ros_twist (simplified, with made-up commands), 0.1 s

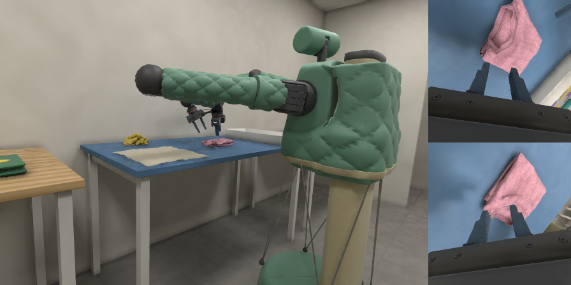R 750 119 900, -29 -39 -87, -46 -75 48, 36. L 600 117 901, 30 -43 -85, 44 -73 52, 36. Base. Camera -431 1152 1040, 71 -69 -14, -69 -72 4

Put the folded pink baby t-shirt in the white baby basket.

right_twist: {linear: {x: 0.004, y: -0.021, z: 0.005}, angular: {x: 0.10, y: -0.16, z: -0.62}}
right_gripper: {position: 0.038}
left_twist: {linear: {x: -0.005, y: -0.017, z: 0.003}, angular: {x: 0.11, y: 0.26, z: 0.66}}
left_gripper: {position: 0.037}
cmd_vel: {linear: {x: 0.000, y: 0.000}, angular: {z: 0.00}}
